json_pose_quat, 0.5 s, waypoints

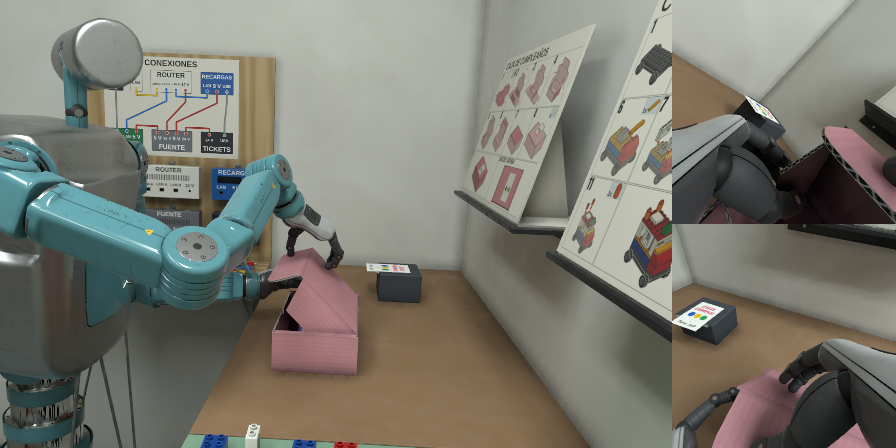R 530 83 174, -12 51 -85, 98 -7 -18, 68, tips 15 5 124, 21 88 125, 4 88 125. L 549 134 98, 91 -42 -4, -42 -91 0, 19, tips 15 -30 124, 21 -64 125, 4 -64 125. Base. Camera 547 -996 450, 3 98 -19, 100 -2 4
{"right": {"position": [0.530, 0.083, 0.174], "rotation": [0.240, -0.722, -0.637, -0.127], "gripper": 0.068, "thumb": [0.015, 0.005, 0.124], "index": [0.021, 0.088, 0.125], "middle": [0.004, 0.088, 0.125]}, "left": {"position": [0.549, 0.134, 0.098], "rotation": [0.146, 0.703, -0.154, 0.679], "gripper": 0.019, "thumb": [0.015, -0.030, 0.124], "index": [0.021, -0.064, 0.125], "middle": [0.004, -0.064, 0.125]}, "base": [0.000, 0.000, 0.000]}

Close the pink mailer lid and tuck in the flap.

{"right": {"rotation": [0.239, -0.722, -0.637, -0.128]}, "left": {"position": [0.504, 0.156, 0.104], "gripper": 0.027, "thumb": [0.015, -0.026, 0.124], "index": [0.021, -0.068, 0.125], "middle": [0.004, -0.068, 0.125]}}
